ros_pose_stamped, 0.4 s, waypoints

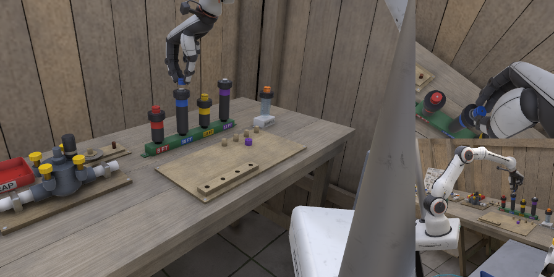R 644 482 1010, 1 2 -100, 61 79 2, 16, tips 22 48 176, 34 86 178, 9 84 178, -14 61 80, -31 59 72. Base. Camera -270 280 1218, 90 12 -41, 13 -99 1
pose: {position: {x: 0.6443, y: 0.4819, z: 1.0103}, orientation: {x: 0.322, y: 0.947, z: 0.011, w: 0.003}}
gripper: {position: 0.0158}
thumb: {thumb_x: 0.0216, thumb_y: 0.0477, thumb_z: 0.1764}
index: {index_x: 0.0340, index_y: 0.0858, index_z: 0.1777}
middle: {middle_x: 0.0091, middle_y: 0.0839, middle_z: 0.1778}
ring: {ring_x: -0.0142, ring_y: 0.0606, ring_z: 0.0797}
little: {little_x: -0.0309, little_y: 0.0591, little_z: 0.0722}
base: {forward: 0.0000, left: 0.0000, turn_left: 0.000}

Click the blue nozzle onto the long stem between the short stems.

pose: {position: {x: 0.6464, y: 0.4872, z: 1.0044}, orientation: {x: 0.323, y: 0.946, z: 0.016, w: 0.005}}
gripper: {position: 0.0009}
thumb: {thumb_x: 0.0225, thumb_y: 0.0625, thumb_z: 0.1718}
index: {index_x: 0.0327, index_y: 0.0791, index_z: 0.1757}
middle: {middle_x: 0.0087, middle_y: 0.0761, middle_z: 0.1743}
ring: {ring_x: -0.0148, ring_y: 0.0606, ring_z: 0.0800}
little: {little_x: -0.0303, little_y: 0.0591, little_z: 0.0722}
